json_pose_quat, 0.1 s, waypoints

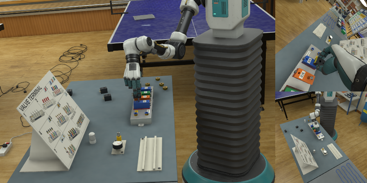R 616 -191 114, 1 0 -100, 86 51 1, 22, tips 16 28 124, 23 65 126, 7 65 125, -10 43 56, -22 42 51. Base. Camera 2030 822 795, -76 -54 -36, -55 83 -9
{"arm": {"position": [0.616, -0.191, 0.114], "rotation": [0.004, 0.495, 0.869, 0.002], "gripper": 0.022, "thumb": [0.016, 0.028, 0.124], "index": [0.023, 0.065, 0.126], "middle": [0.007, 0.065, 0.125], "ring": [-0.010, 0.043, 0.056], "little": [-0.022, 0.042, 0.051]}, "base": [0.000, 0.000, 0.000]}

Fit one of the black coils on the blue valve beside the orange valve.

{"arm": {"position": [0.616, -0.191, 0.094], "rotation": [0.002, 0.497, 0.868, 0.003], "gripper": 0.007, "thumb": [0.021, 0.063, 0.110], "index": [0.021, 0.045, 0.119], "middle": [0.006, 0.049, 0.118], "ring": [-0.011, 0.042, 0.056], "little": [-0.021, 0.041, 0.053]}, "base": [0.000, 0.000, 0.001]}
